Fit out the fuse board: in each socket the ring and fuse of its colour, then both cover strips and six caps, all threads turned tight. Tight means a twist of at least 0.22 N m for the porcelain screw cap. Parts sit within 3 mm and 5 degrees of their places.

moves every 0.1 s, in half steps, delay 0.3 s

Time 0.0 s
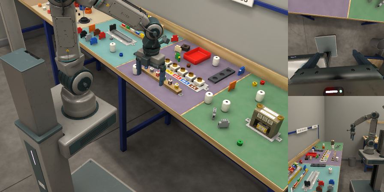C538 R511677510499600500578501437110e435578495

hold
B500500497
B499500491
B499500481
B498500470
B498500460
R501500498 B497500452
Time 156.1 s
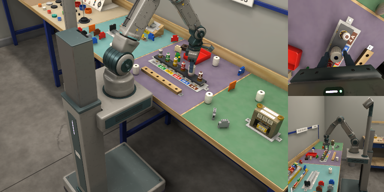C538 R572721599500600500501500400047e520596575

R498500499498380499500
R498500501500380500500
R500500500500380500500
R500500500500380500500
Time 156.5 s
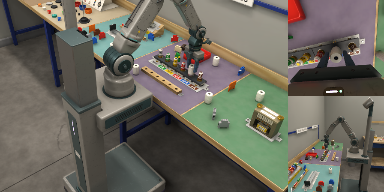C538 R572721599500600499579499438047e525595568

R500498500500380500500
R500498500500380500500
R500500500500380500500
R500502500500380500500
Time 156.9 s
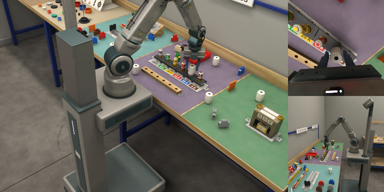C538 R572721599500600500597500523047e529596560

R500500500501380498500
R500498500501380498500
R500500500500380500500
R500500500500380500500
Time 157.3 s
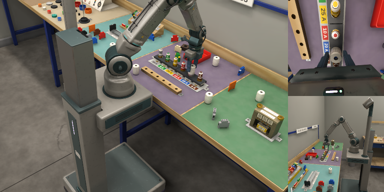C538 R572721599500600500553500585047e534598553

R500500500500380500500
R500500500501388498500
R500500500501430498500
R500500500500474500500
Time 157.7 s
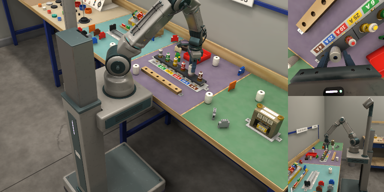C538 R572721599500600500466500594047e539602545

hold
hold
R500500500500550500484
R498500499500600500500
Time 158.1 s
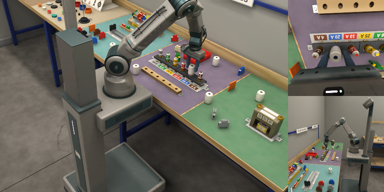C538 R572721599500600500430500571047e541603542

R498500501500620500500
R498500501499622502500
R498502501502622501500
R498502501502620501492
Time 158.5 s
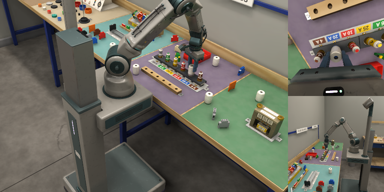C538 R572721599500600499470501595036e538600547

R498502501499620502500
R498502501499622502500
R498502501502622501500
R499502504502620501500
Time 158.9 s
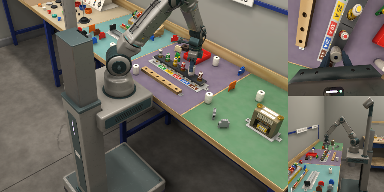C538 R572721599500600499564500576036e533597555

R499502504500620500500
R499502502500620500500
R499502502502622501500
R499502502502622501500
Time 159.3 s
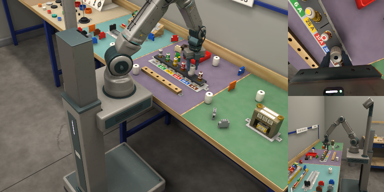C538 R572721599500600499600500497036e528596563

R499502502502620501500
R499502502502620501500
R499502502502620501500
R499502502502620501500
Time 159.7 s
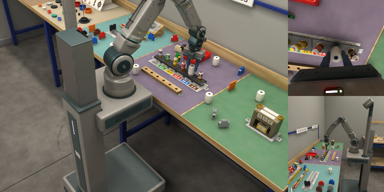C538 R572721599500600499560499420036e523595570

R499502502502620501500
R499502502502620501500
R500502500502622499500
R500502500502622499500
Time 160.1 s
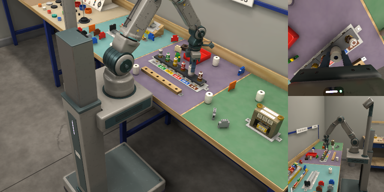C538 R572721599500600499475499403036e519596577

R500504500501620498500
R500504500501620498500
R500504500501620498500
R500504500501620498500
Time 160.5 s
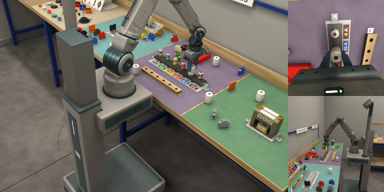C538 R572721599500600499409499459036e515598585

R500504500501620498500
R500504500501620498500
R498504499501620498500
R498504499501612498500
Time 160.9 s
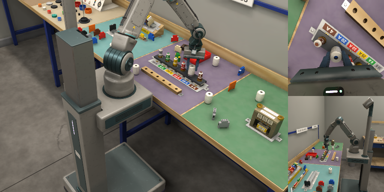C538 R572721599499600500411499545036e510601593

R498504499498572499500
hold
hold
hold
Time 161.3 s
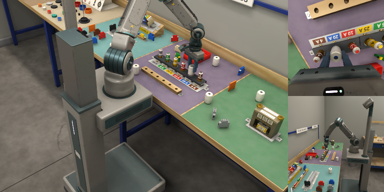C538 R572721599500600500463500593036e506605600

R500500500500500500500
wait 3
R500502500498448499511
R498502499498400499500
R498502499500380500500
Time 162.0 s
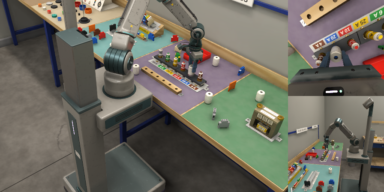C538 R572721599500600500468500595036e506605601

R500500500500378500500
R500500500498378499500
R500500500498380499500
R500500500499380502500
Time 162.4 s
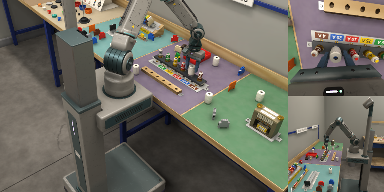C538 R572721599500600500409500542047e510601593

R500500500499380502500
R502498501500380500500
R500498500500380500500
R498500499499380502500
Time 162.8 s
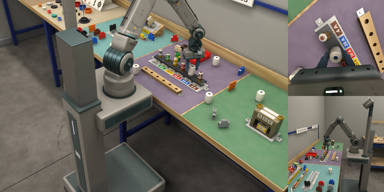C538 R572722599500600500416500446047e515598585

R500500500500380500500
R500500500500380500500
R500500500500380500500
R500500500500380500500
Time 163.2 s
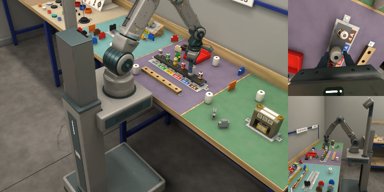C538 R572721599500600500490500400047e520596577

R500500500500380500500
R500500500498380499500
R500500500498380499500
R500500500500380500500
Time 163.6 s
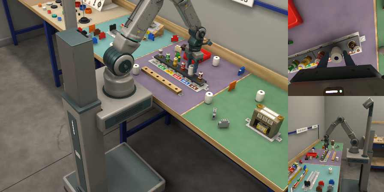C538 R572721599500600500563500423047e524596570

R500500500500380500500
R500500500500380500500
R500500500500380500500
R500500500500380500500
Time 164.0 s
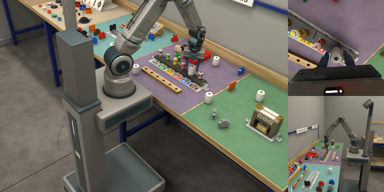C538 R572722599500600500599500512047e528596563

R500500500500380500500
R500498500500380500500
R500498500501380498500
R498500499501380498500
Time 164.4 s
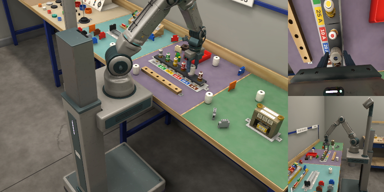C538 R572721599500600499552501585047e533598555

R498500499500380500500
R500500500500380500500
R502500501500388500500
R500500500500430500500
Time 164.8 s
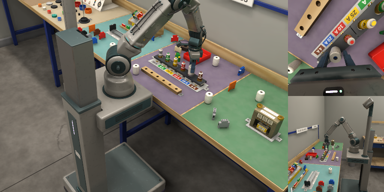C538 R572721599500600499466501594047e538601547

hold
R498500499500496500500
R498500499500500500500
R500500500500510500484
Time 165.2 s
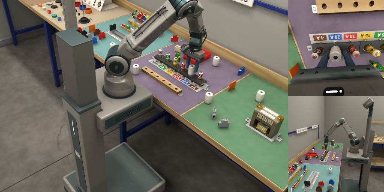C538 R572721599500600499430500572047e542604542

R500500500500550500500
R497500503500592500500
R498502501500614500500
R498502501502618501492
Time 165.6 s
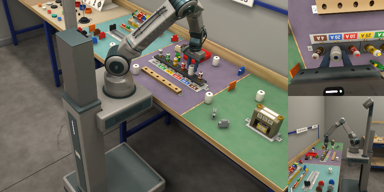C538 R572721599500600499449501586036e541603543

R498502501502618501500
R497502503502618501500
R497502503502620501500
R497502503502620501500
